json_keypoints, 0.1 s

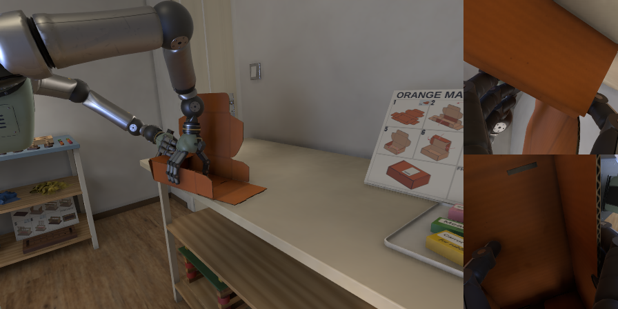R 516 -46 29, -17 -1 -98, -98 -1 17, 99, tips 0 -60 143, 23 53 147, 0 56 147, -23 57 146. L 563 104 84, 9 -97 -21, 88 18 -43, 85, tips 0 62 144, 23 -42 146, 0 -40 146, -23 -40 146. Base. Camera 127 -892 326, 54 81 -24, 82 -57 -7
{"right": {"points": [536.7, -45.3, 147.0, 574.6, -45.7, 18.5, 457.3, -47.2, 39.1], "thumb": [0.0, -60.4, 143.4], "index": [23.0, 53.2, 146.6], "middle": [0.0, 56.3, 146.7], "ring": [-23.0, 57.1, 145.9]}, "left": {"points": [551.7, 221.1, 109.4, 609.3, 113.8, 61.5, 516.8, 95.0, 106.5], "thumb": [0.0, 62.0, 143.8], "index": [23.0, -41.8, 146.0], "middle": [0.0, -40.3, 146.1], "ring": [-23.0, -40.2, 146.1]}, "base": [0.0, 0.0, 0.000]}

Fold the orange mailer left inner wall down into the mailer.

{"right": {"points": [539.3, -45.9, 138.4, 564.1, -47.3, 10.1, 462.7, -47.9, 32.5], "thumb": [0.0, -55.4, 145.1], "index": [23.0, 52.9, 146.6], "middle": [0.0, 55.7, 146.8], "ring": [-23.0, 52.5, 146.5]}, "left": {"points": [552.3, 221.7, 109.3, 608.9, 113.8, 61.4, 516.4, 95.9, 106.5], "thumb": [0.0, 61.1, 143.9], "index": [23.0, -44.1, 145.7], "middle": [0.0, -40.7, 146.1], "ring": [-23.0, -40.0, 146.2]}, "base": [-0.1, 0.1, 0.000]}
